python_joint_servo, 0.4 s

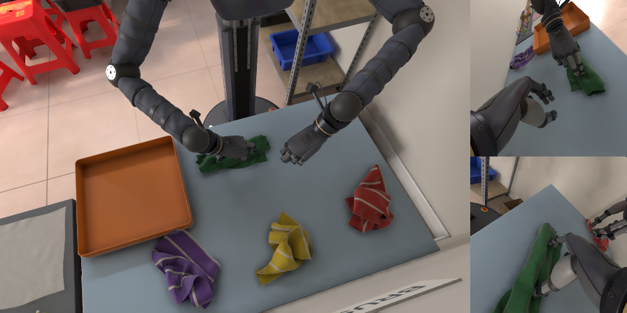R joints 20 42 -39 97 79 -69 -68, 417 -170 26, 1 3 -100, -5 100 3, 96, tips 15 -12 123, 24 105 124, 6 107 125, -10 40 66, -21 39 59. L joints 62 27 -84 87 81 -50 -19, 502 -7 103, -9 1 -100, -26 96 3, 20, tips 15 -29 124, 24 -64 125, 6 -64 126, -10 -41 66, -22 -39 59. Torso joints 764. Base. Camera 829 -262 847, -44 10 -89, 28 96 -3
right.servo_j([0.341, 0.727, -0.682, 1.686, 1.383, -1.203, -1.181])
right.gripper.move(0.096)
right.move_thumb(0.015, -0.012, 0.123)
right.move_index(0.024, 0.105, 0.124)
right.move_middle(0.006, 0.107, 0.125)
right.move_ring(-0.010, 0.040, 0.066)
right.move_little(-0.021, 0.039, 0.059)
left.servo_j([1.090, 0.464, -1.458, 1.522, 1.418, -0.873, -0.326])
left.gripper.move(0.020)
left.move_thumb(0.015, -0.029, 0.124)
left.move_index(0.024, -0.064, 0.125)
left.move_middle(0.006, -0.064, 0.126)
left.move_ring(-0.010, -0.041, 0.066)
left.move_little(-0.022, -0.039, 0.059)
torso.move(0.764)
base.move(0.000, 0.000, 0.000)

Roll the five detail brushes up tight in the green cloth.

right.servo_j([0.303, 0.750, -0.679, 1.734, 1.358, -1.175, -1.138])
right.move_index(0.024, 0.106, 0.124)
right.move_middle(0.007, 0.106, 0.125)
right.move_little(-0.021, 0.039, 0.060)
left.move_thumb(0.015, -0.030, 0.124)
left.move_middle(0.006, -0.064, 0.125)
left.move_little(-0.021, -0.039, 0.059)
